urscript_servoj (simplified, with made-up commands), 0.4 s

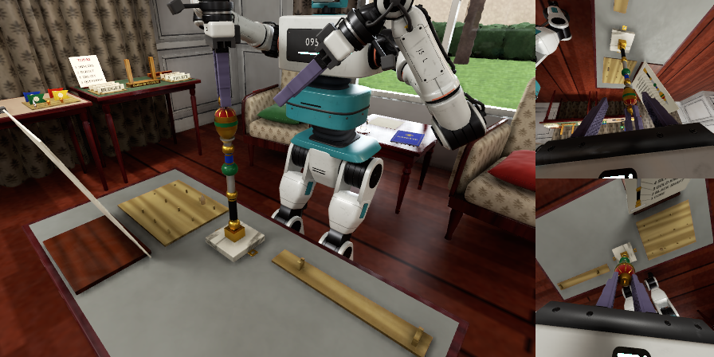R joints 108 2 -86 59 103 -103 -90, 508 7 430, -1 0 -100, -51 -86 0, 29. L joints 52 44 -14 116 95 -98 -13, 443 150 451, 25 -68 -69, 94 34 0, 80. Torso joints 362. Camera 966 573 604, -64 -60 -48, -68 73 -1
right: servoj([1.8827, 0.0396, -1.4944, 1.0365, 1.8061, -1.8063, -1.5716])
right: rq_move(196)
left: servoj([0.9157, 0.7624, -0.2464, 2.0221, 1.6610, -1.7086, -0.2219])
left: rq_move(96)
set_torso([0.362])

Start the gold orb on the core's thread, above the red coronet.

right: servoj([1.9236, 0.0483, -1.5690, 1.0477, 1.8773, -1.7589, -0.7087])
right: rq_move(254)
left: servoj([0.9188, 0.7618, -0.2470, 2.0204, 1.6618, -1.7100, -0.2210])
set_torso([0.361])
